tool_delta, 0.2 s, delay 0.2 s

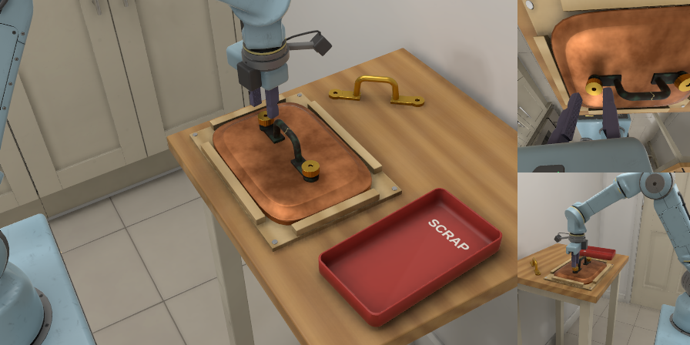R -36 636 855, 0 100 -1, 61 0 -79, 33. Camera 709, -6 67 74, 100 8 0

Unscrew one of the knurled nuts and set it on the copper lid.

R492499504500500555500
